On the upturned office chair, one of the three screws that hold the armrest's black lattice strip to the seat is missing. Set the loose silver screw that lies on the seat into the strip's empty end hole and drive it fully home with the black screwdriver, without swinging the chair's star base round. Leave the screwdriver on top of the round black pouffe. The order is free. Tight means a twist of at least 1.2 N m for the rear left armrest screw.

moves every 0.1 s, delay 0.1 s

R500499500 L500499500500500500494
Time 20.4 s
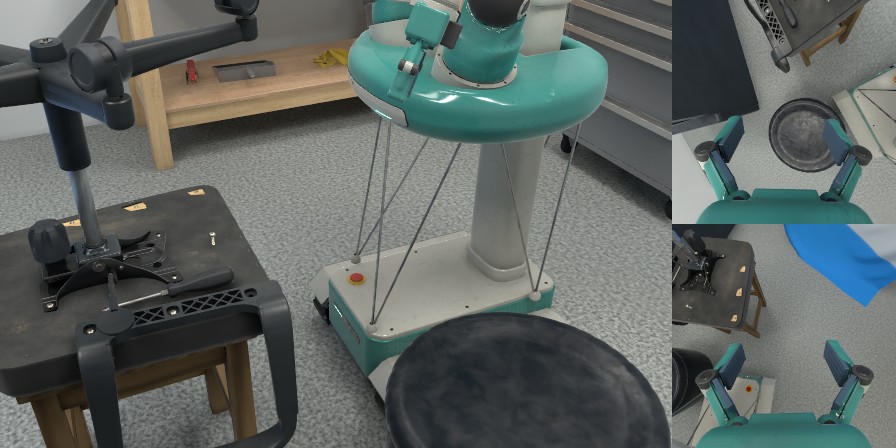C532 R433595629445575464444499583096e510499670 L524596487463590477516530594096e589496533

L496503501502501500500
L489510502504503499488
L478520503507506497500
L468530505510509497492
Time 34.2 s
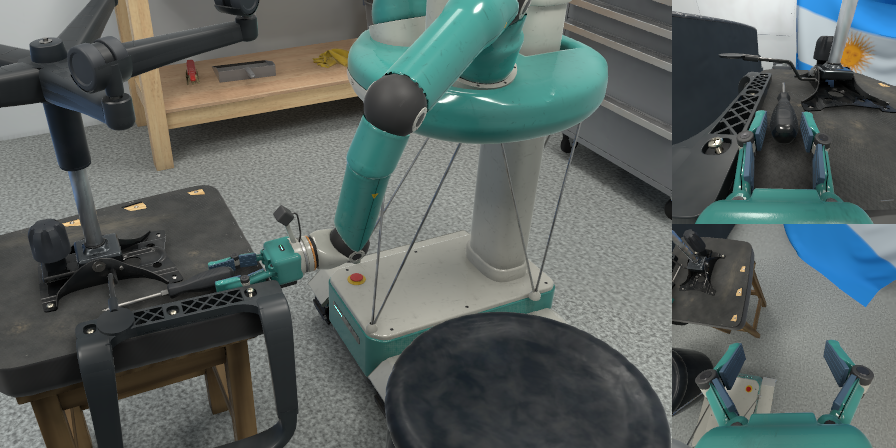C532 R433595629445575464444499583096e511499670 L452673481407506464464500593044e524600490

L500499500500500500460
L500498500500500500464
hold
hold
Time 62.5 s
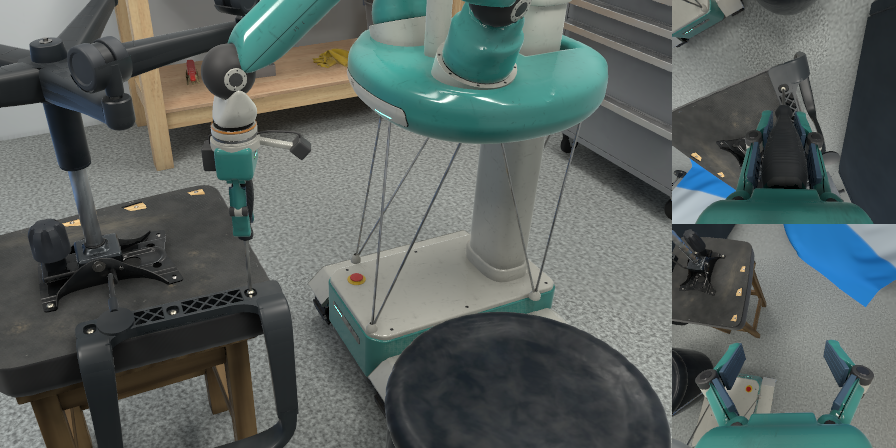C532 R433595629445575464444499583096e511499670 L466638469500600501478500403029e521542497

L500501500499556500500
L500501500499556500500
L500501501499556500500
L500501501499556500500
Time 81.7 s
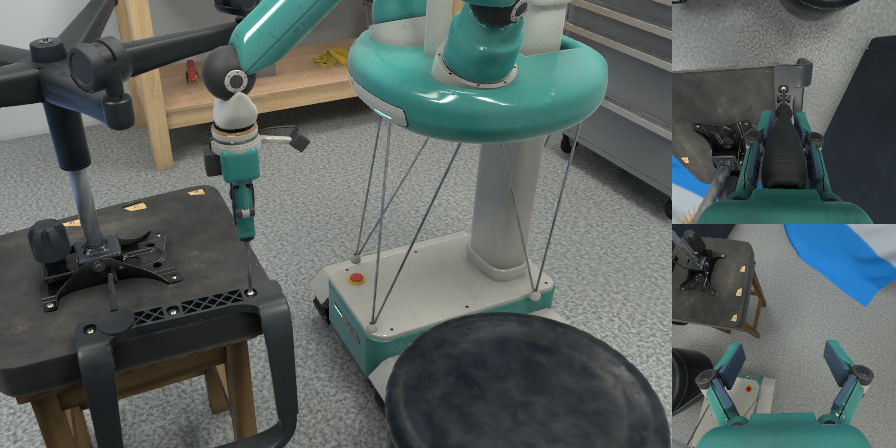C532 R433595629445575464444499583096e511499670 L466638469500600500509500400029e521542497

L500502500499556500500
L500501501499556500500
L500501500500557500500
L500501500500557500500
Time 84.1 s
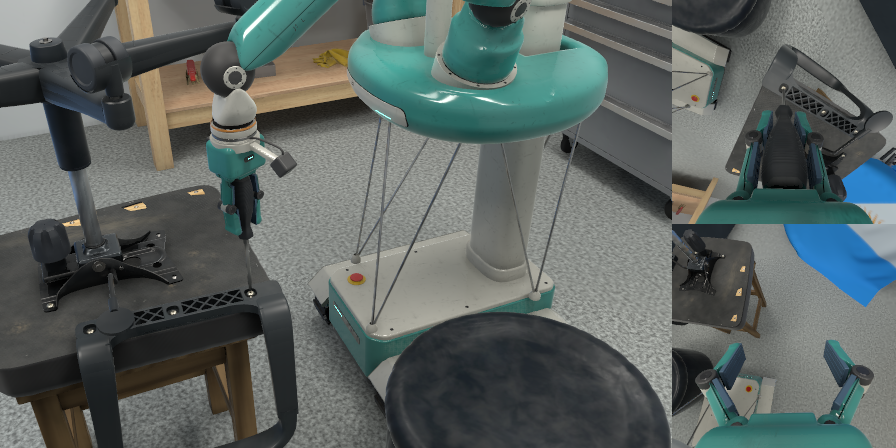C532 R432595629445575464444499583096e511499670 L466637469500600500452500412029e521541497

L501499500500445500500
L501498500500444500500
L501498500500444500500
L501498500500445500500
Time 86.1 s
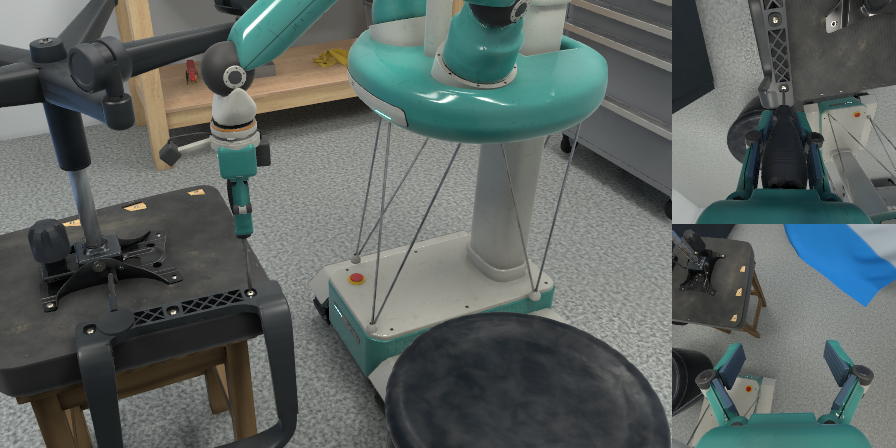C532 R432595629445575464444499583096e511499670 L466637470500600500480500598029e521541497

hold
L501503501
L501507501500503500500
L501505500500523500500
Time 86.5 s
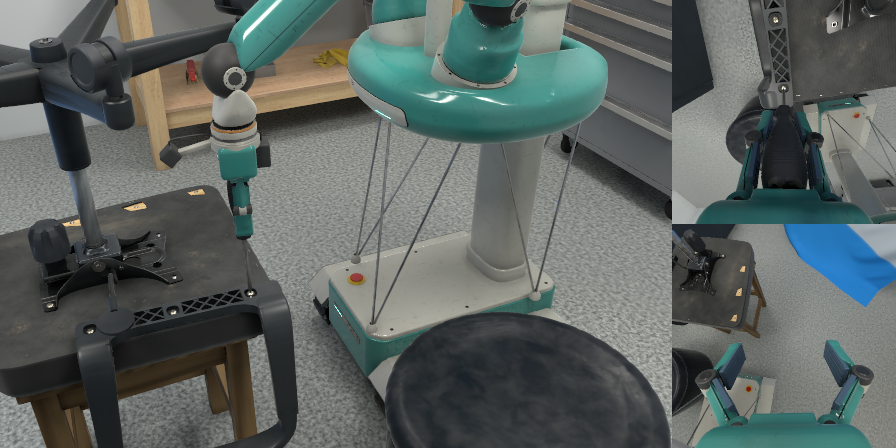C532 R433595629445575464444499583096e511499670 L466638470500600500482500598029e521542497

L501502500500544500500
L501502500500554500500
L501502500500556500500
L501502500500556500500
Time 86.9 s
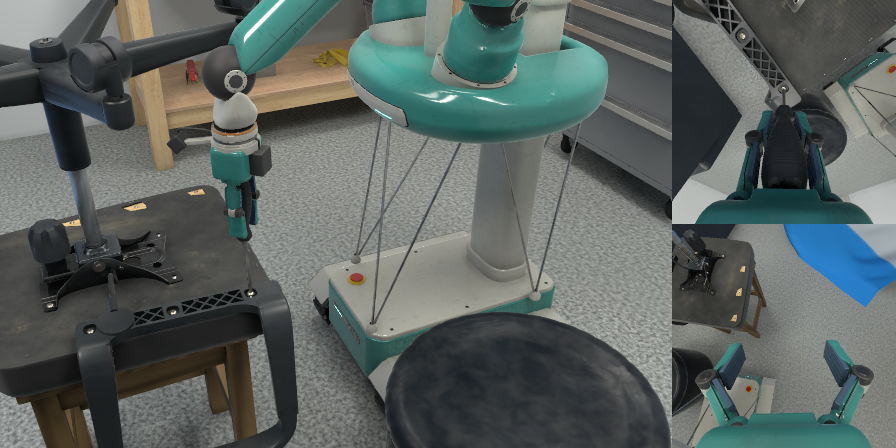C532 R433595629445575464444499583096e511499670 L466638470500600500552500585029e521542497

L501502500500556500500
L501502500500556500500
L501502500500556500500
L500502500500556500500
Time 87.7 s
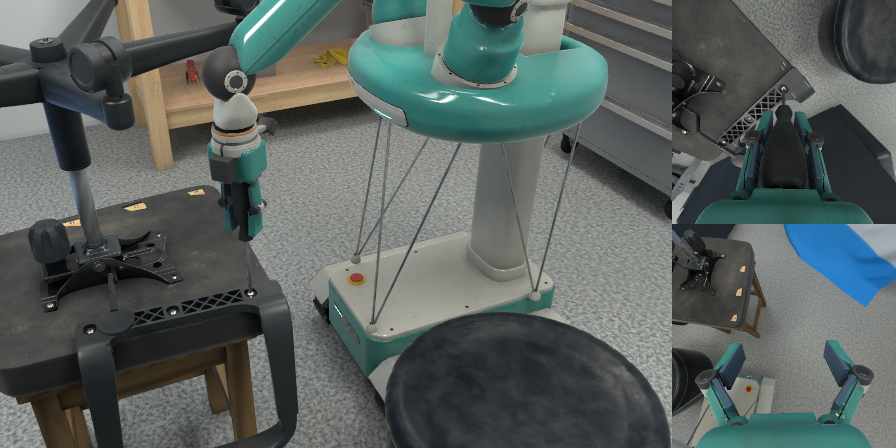C532 R433595629445575464444499583096e511499670 L466638470500600500580500440029e521542497

L500502500500556500500
L500502500500556500500
L500502500500556500500
L500502500500556500500
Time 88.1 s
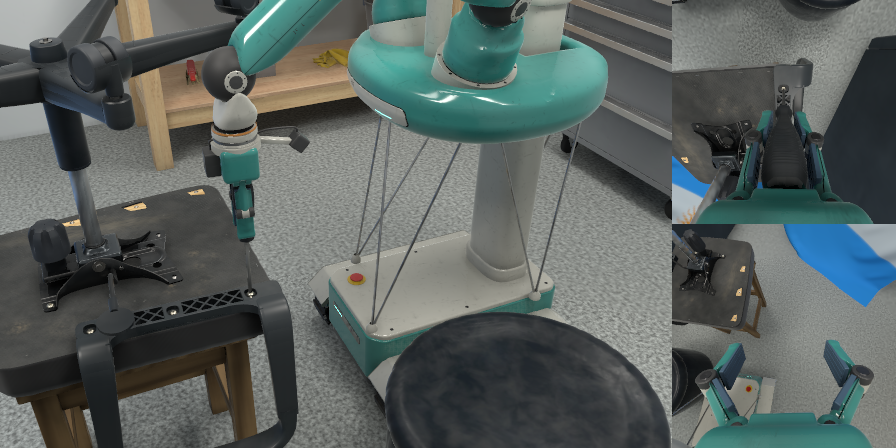C532 R433595629445575464444499583096e511499670 L466638469500600500509500400029e521543497

L501502500499557500500
L501502501499557500500
L500502500499556499500
L500502500500556499500
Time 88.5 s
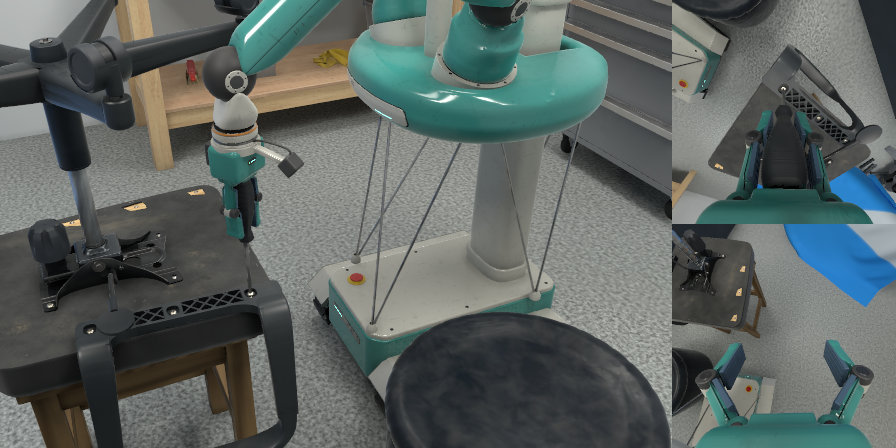C532 R433595629445575464444499583096e511499670 L466638470500600500432500427029e521542497

L501502500500556500500
L501502500499556500500
L501502501499556500500
L501502500499556499500
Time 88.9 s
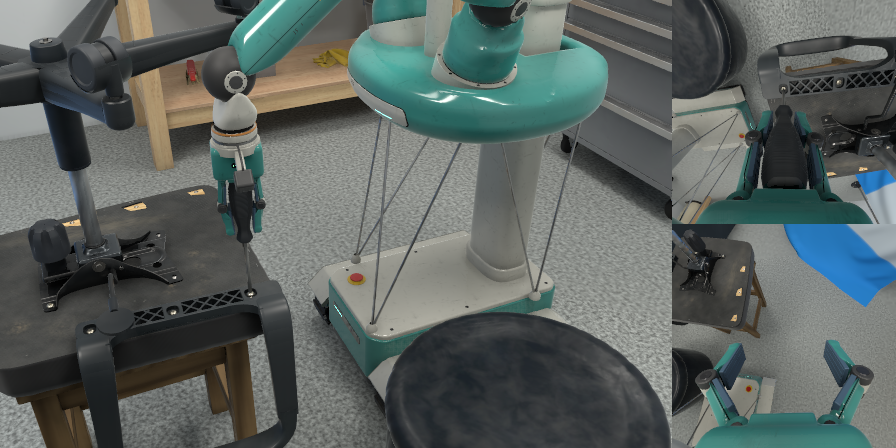C532 R433595629445575464444499583096e511499670 L466638470500600500400500501029e521542497

L501502500500556499500
L501502500500556500500
L501501500499553500500
L501498500499533500500
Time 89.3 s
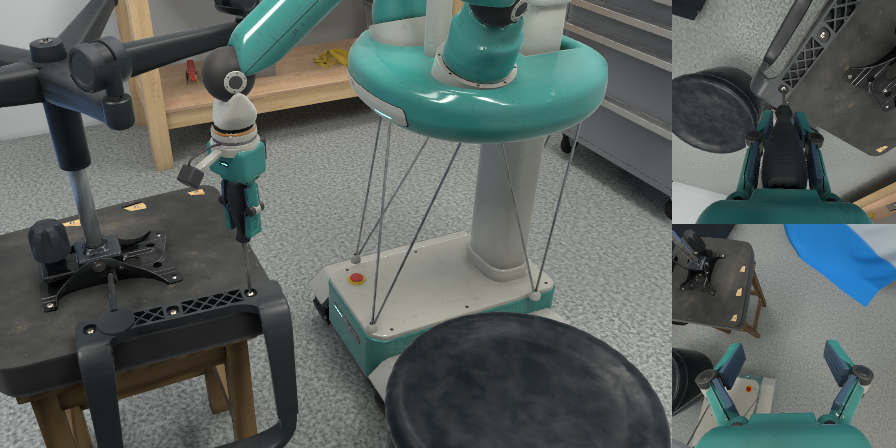C532 R433595629445575464444499583096e511499670 L466638470500600500432500574029e521542497

L501494500500508500500
L500493500500479500500
L500495500500457500500
L500498500500447500500
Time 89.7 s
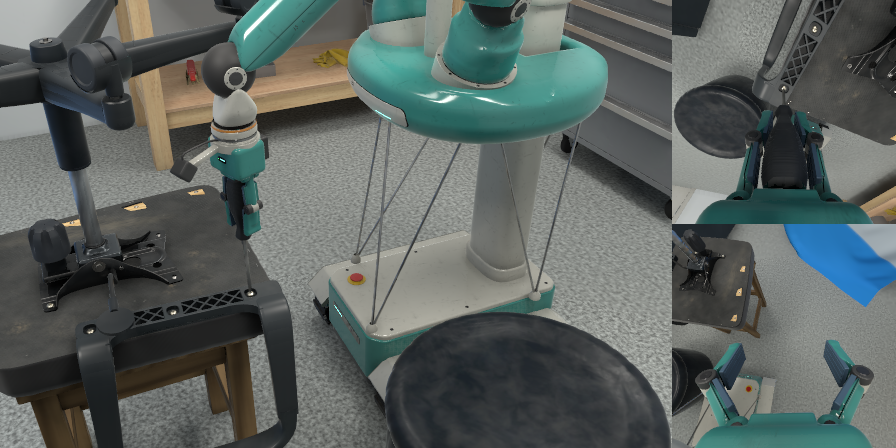C532 R433595629445575464444499583096e511499670 L466637470500600500417500556029e521541497

L500499500500445500500
L500499500500445500500
L501498500500445500500
L501498500500444500500
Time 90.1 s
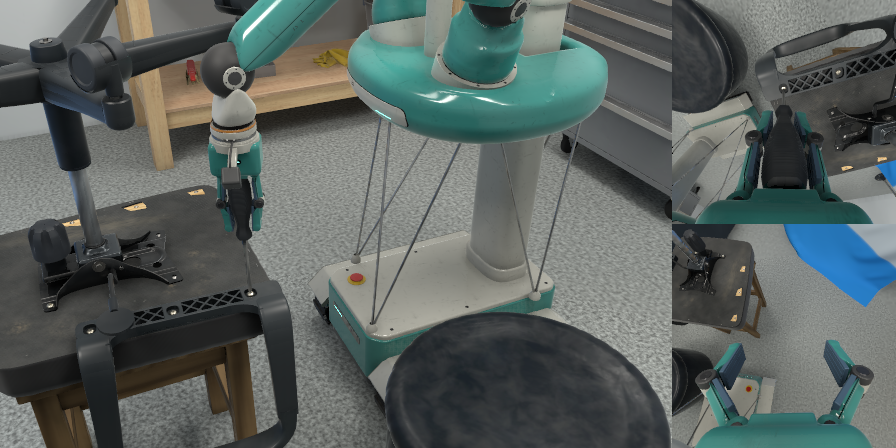C532 R432595629445575464444499583096e511499670 L466637470500600500403500477029e521542497

L501498500500444500500
L500498500500445500500
L501498500500445500500
L501499500500445500500
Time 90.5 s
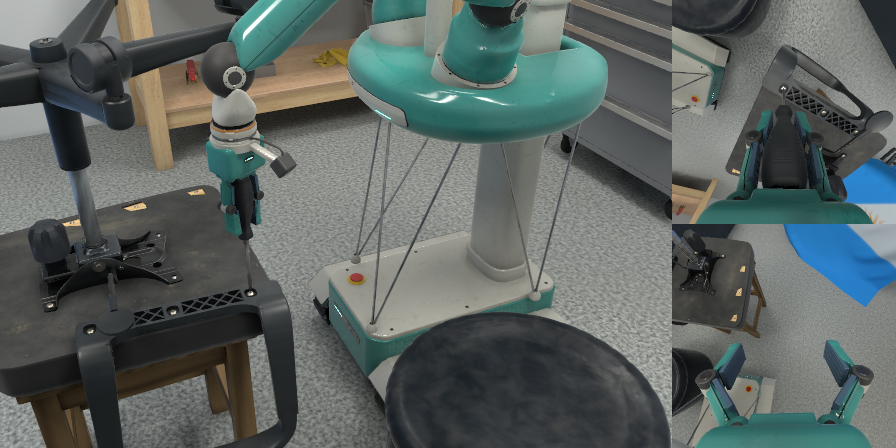C532 R432595629445575464444499583096e511499670 L466637470500600500452500412029e521542497

L501499500500444500500
L501498500500444500500
L500498500500445500500
L500498500500445500500
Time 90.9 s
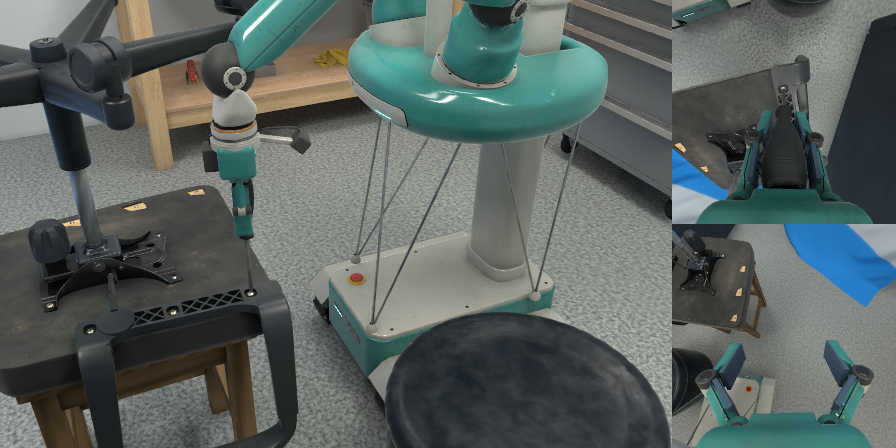C532 R432595629445575464444499583096e511499670 L466637469500600500533500406029e521542497

L501499501500445500500
L501499501500444500500
L501498500499444501500
L500498500499445500500
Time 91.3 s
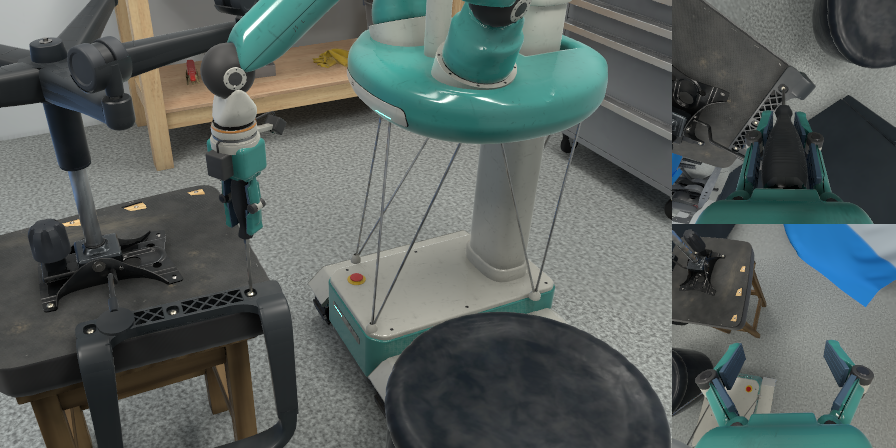C532 R432595629445575464444499583096e511499670 L466637470500600500588500452029e521542497

L500498501500445500500
L500498501500445500500
L501498501500444501500
L501498501500444501500
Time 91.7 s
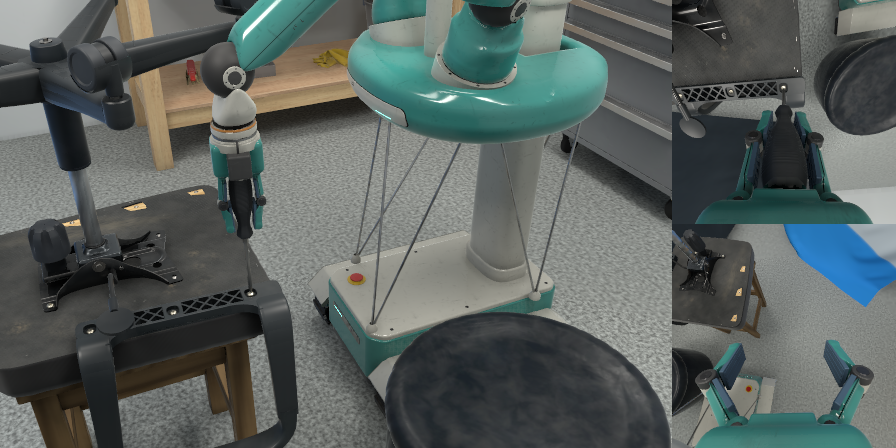C532 R432595629445575464444499583096e511499670 L466637470500600500590500543029e521541497

L501499501500445500500
L500499500500445500500
L499498500500445500500
L500498501500444500500
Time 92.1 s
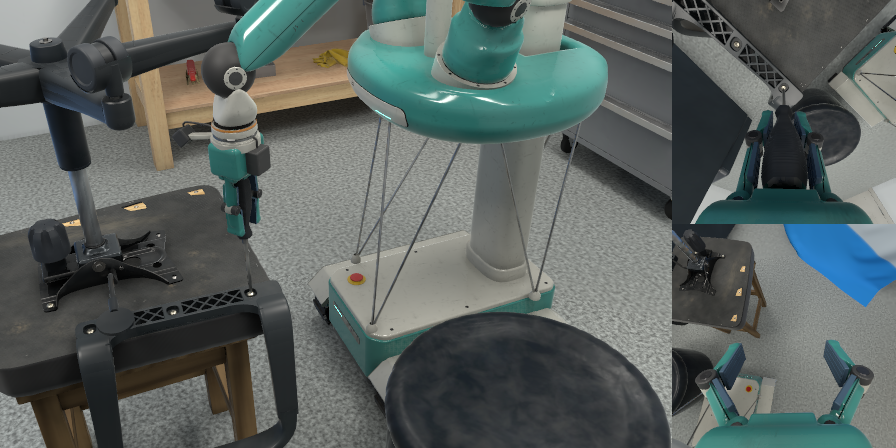C532 R432595629445575464444499583096e511499670 L466637470500600500529500596029e521541497

L500498501500448500500
L500498500499468500500
L500498500500489500500
L500499501500498500500
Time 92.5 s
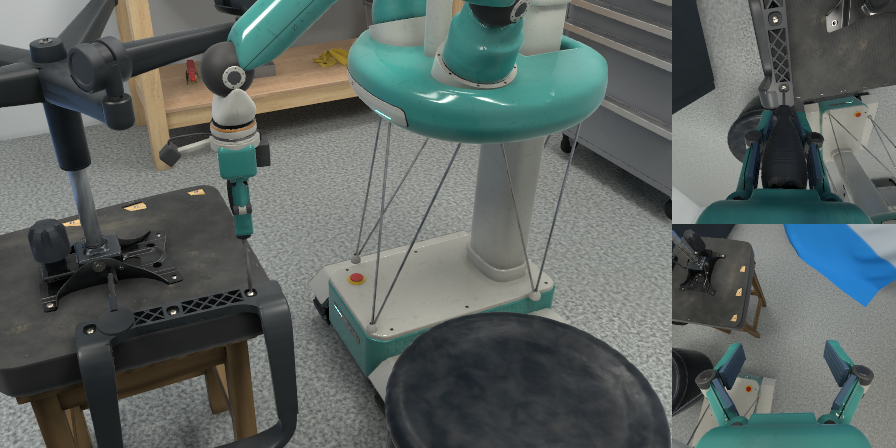C532 R432595629445575464444499583096e511499670 L466637470500600500480500598029e521541497

L501499500
hold
hold
L500502500
L499505501500504501500
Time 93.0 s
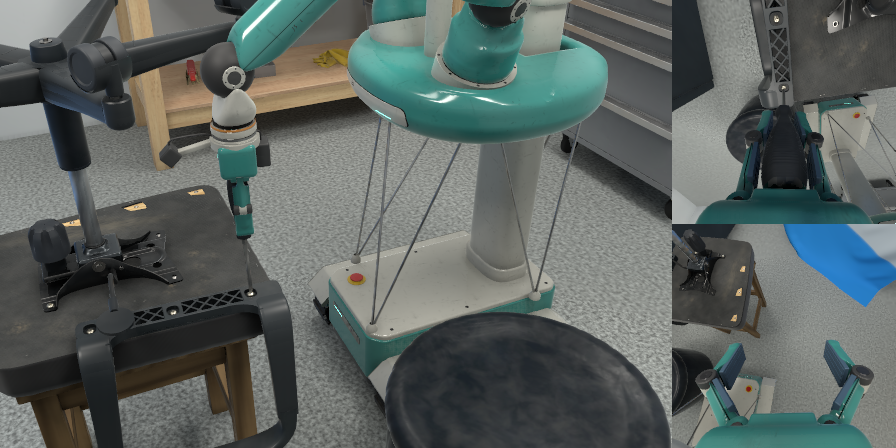C532 R432595629445575464444499583096e511499670 L466637470500600500480500598029e521542497

L500504501500523500500
L501501501500544500500
L501501500500554500500
L502501500500556500500
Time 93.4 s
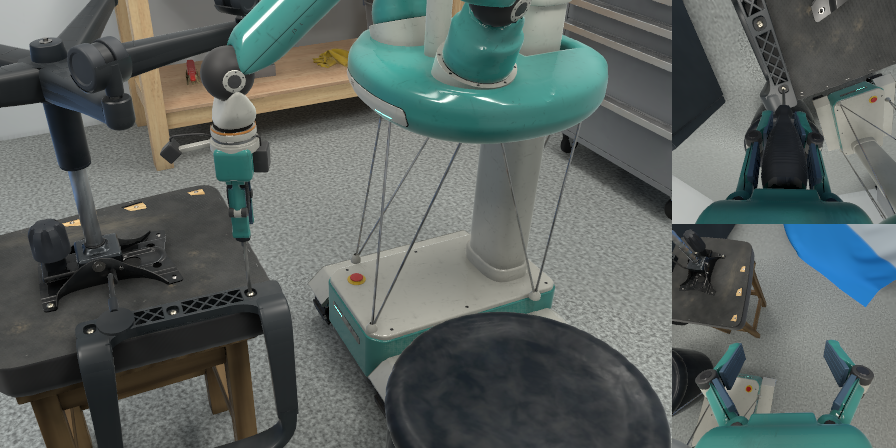C532 R433595629445575464444499583096e511499670 L466639470500600500523500597029e521542497

L502501500500556500500
L501501500500556500500
L501501499500556499500
L501501499500556499500
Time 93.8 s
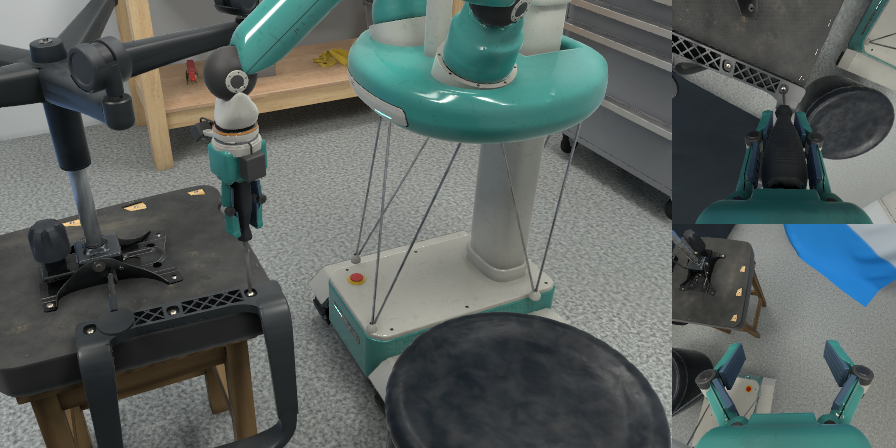C532 R433595629445575464444499583096e511499670 L466639470500600500582500557029e521542497

L501501500500556500500
L501501500500556500500
L501501500499556500500
L501501499499556500500
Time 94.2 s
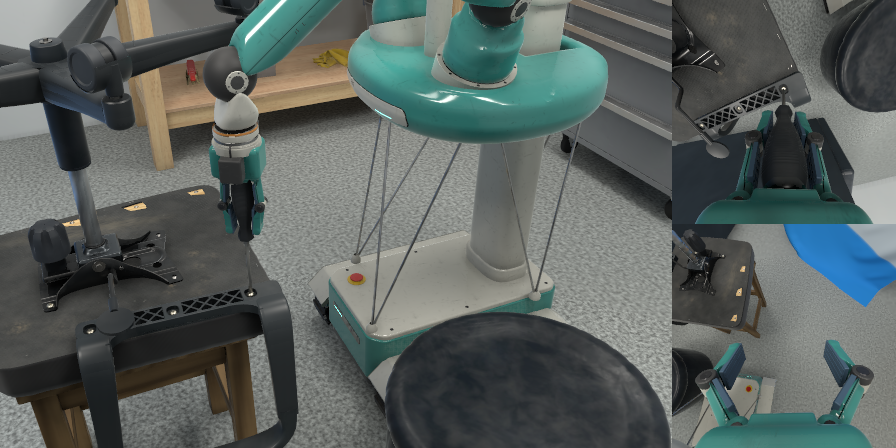C532 R433595629445575464444499583096e511499670 L466639470500600500595500468029e521542497

L500501499500556499500
L500501499500556499500
L500501500499556500500
L501501500499556500500
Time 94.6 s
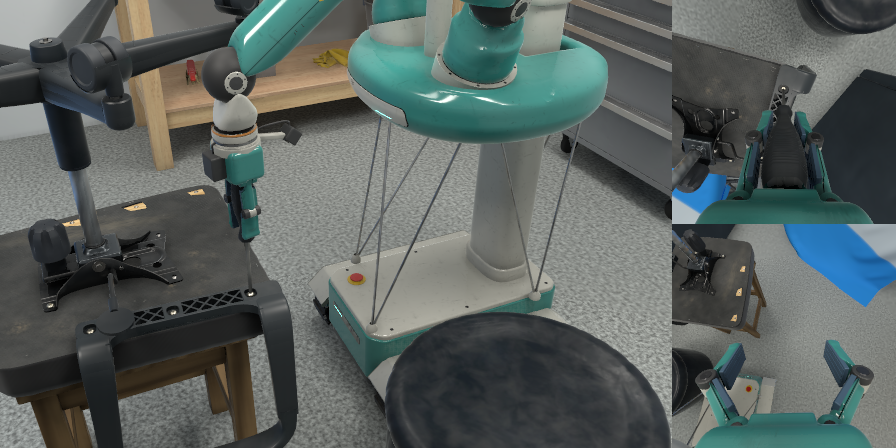C532 R432595629445575464444499583096e511499670 L466639469500600501539501408029e521542497

L500501499500557500500
L500501499500557499500
L500501500499556500500
L500501500499556500500
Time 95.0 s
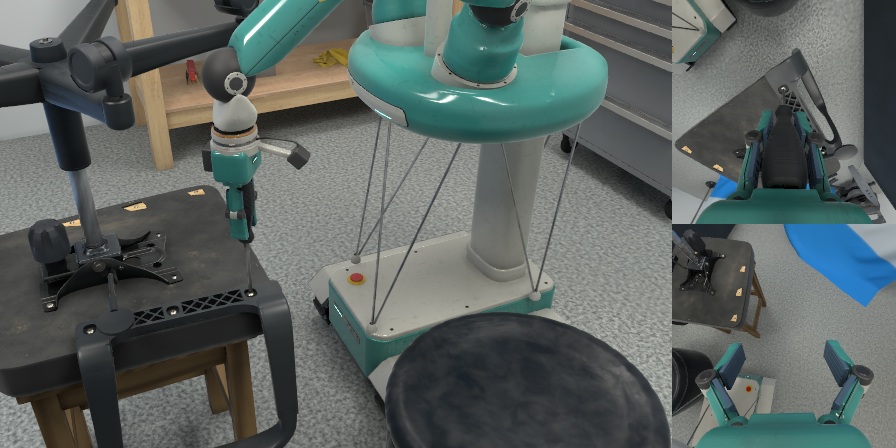C532 R433595629445575464444499583096e511499670 L466639469500600501458501409029e521543497

L500501500499556500500
L500501500499556500500
L500501500499556500500
L500501500500556500500
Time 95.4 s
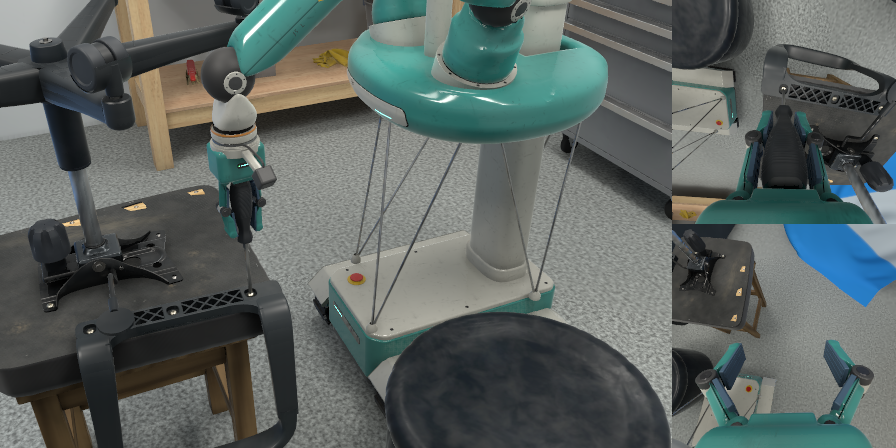C532 R433595629445575464444499583096e511499670 L466639469500600500408500460029e521543497

L500501500500556500500
L500501501499556500500
L501501501499556500500
L501501501500553500500
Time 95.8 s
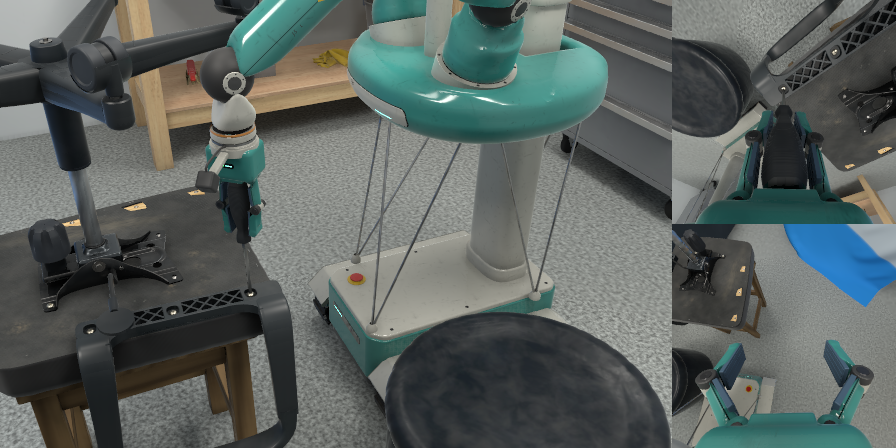C532 R433595629445575464444499583096e511499670 L466639470500600500414500551029e521543497

L501497500500533500500
L501493500500508500500
L500493500500479500500
L500496500500457500500
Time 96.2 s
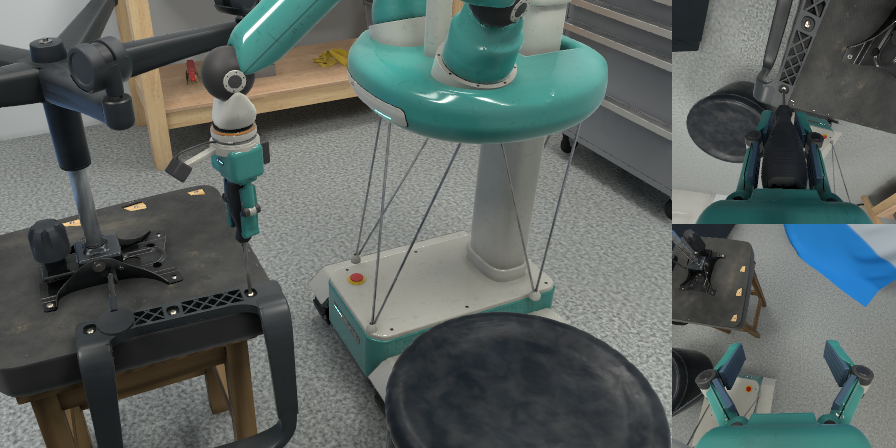C532 R432595629445575464444499583096e511499670 L466637470500600500435500576029e521542497

L500498499500447500500
L500499499500445500500
L501499500499445500500
L501498500499445500500
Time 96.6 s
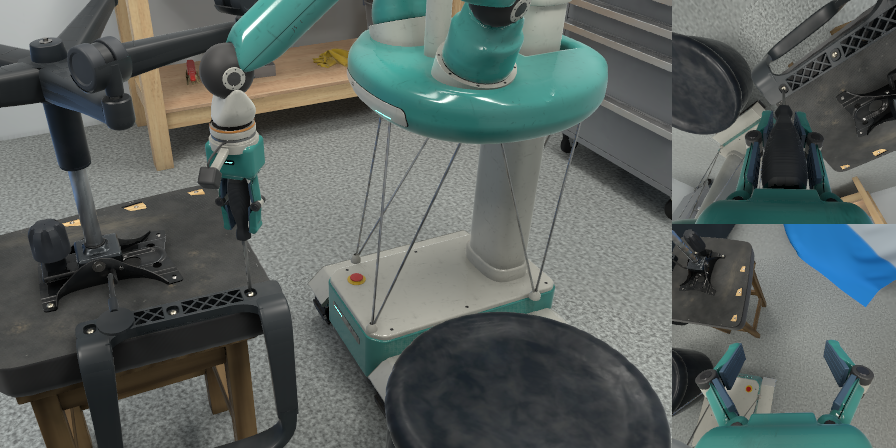C532 R432595629445575464444499583096e511499670 L466637469500600500400500507029e521542497

L500497500500445500500
L501498500500444500500
L501499500500444500500
L501499500500445501500
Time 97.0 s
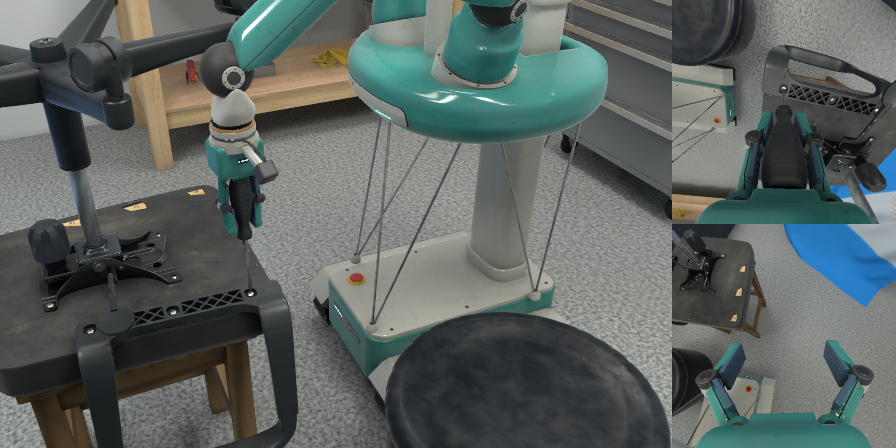C532 R432595629445575464444499583096e511499670 L466637469501600500428500431029e521542497

L501498500500445501500
L501498500500444500500
L501498501500444500500
L501499501500445500500
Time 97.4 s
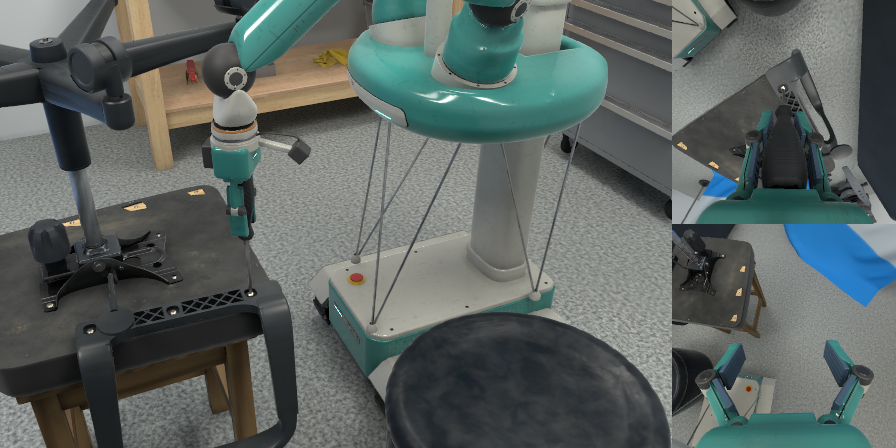C532 R432595629445575464444499583096e511499670 L466637469500600500492500400029e521542497

L501498501500445500500
L501498501500445500500
L501498501500445500500
L501498501500444500500
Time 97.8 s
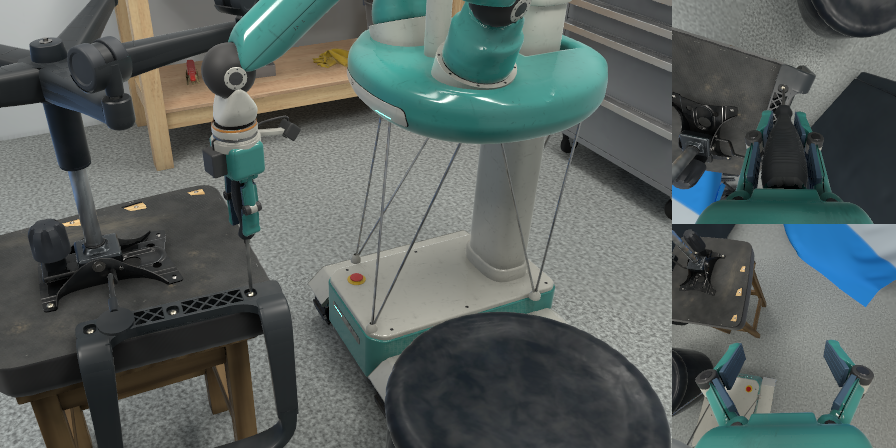C532 R432595629445575464444499583096e511499670 L466637470500600500576500435029e521541497

L500498501500444500500
L500499501500445501500
L500499501500445501500
L501498500500444500500
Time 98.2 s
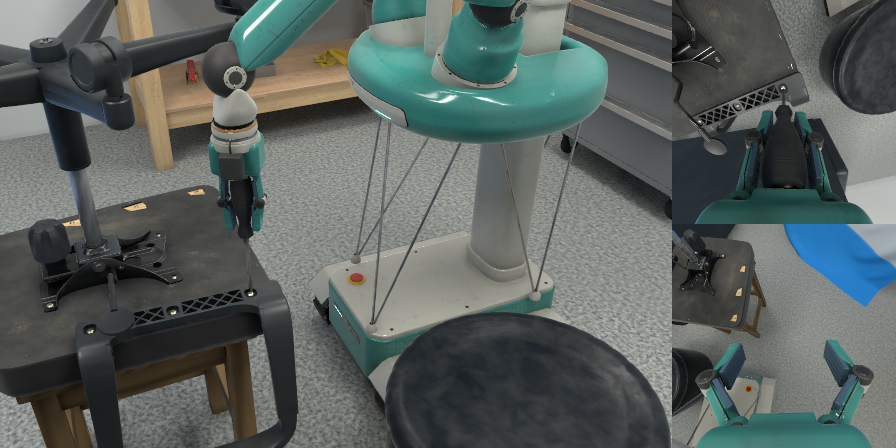C532 R432595629445575464444499583096e511499670 L466637470500600500599500512029e521541497

L500498500500444500500
L500498501500445500500
L499498501500445500500
L499498501500445500500
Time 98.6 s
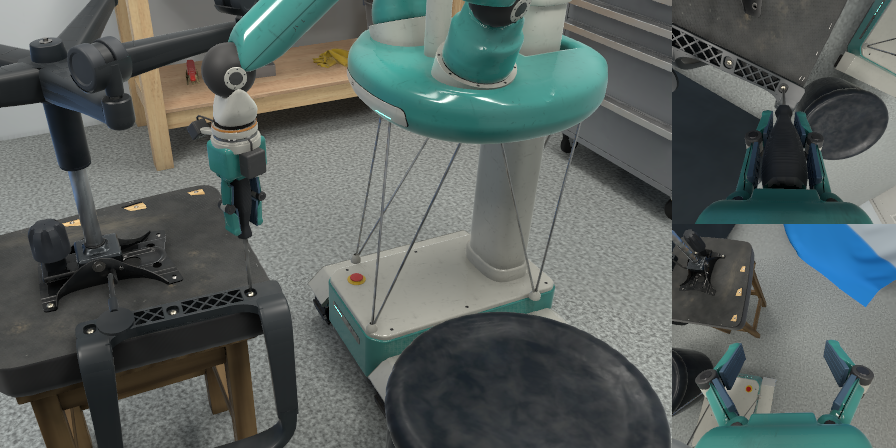C532 R432595629445575464444499583096e511499670 L466637470500600500565500576029e521541497

L500499500500445500500
L500499500499448500500
L500498500499467500500
hold
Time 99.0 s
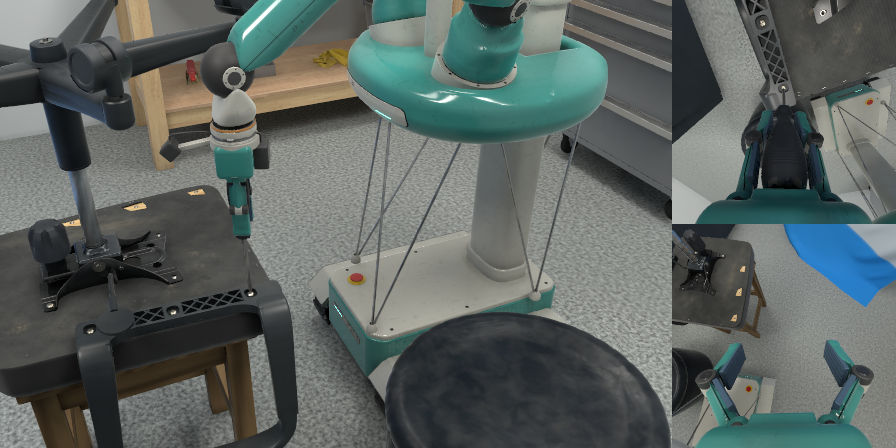C532 R432595629445575464444499583096e511499670 L466637470500600500490500599029e521542497

hold
hold
L500503500
L500507500500503500500
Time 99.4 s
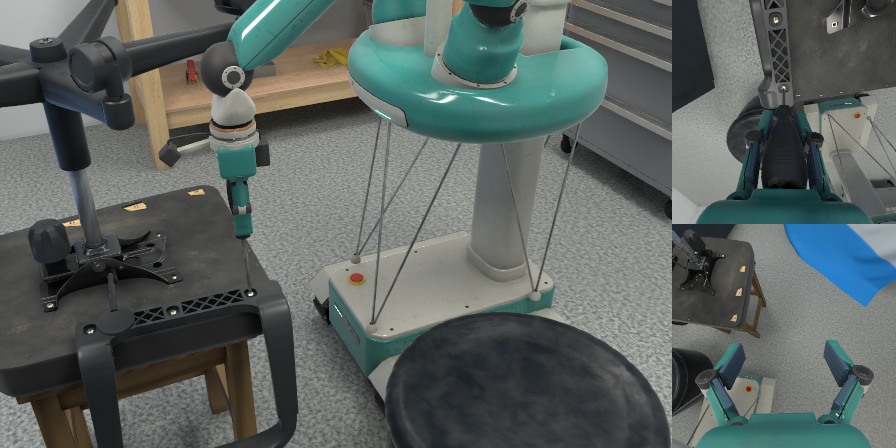C532 R433595629445575464444499583096e511499670 L466638470500600500480500598029e521542497

L501505500500522500500
L502502500500544500500
L502502500500554500500
L502502500500556500500
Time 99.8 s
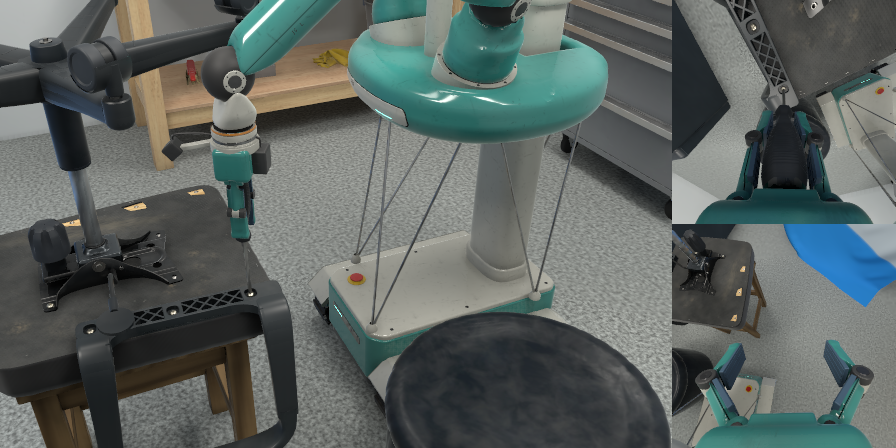C532 R433595629445575464444499583096e511499670 L466639470500600500533500594029e521542497

L501502500500556500500
L501502500500556500500
L501502499500556499500
L501502499500556500500
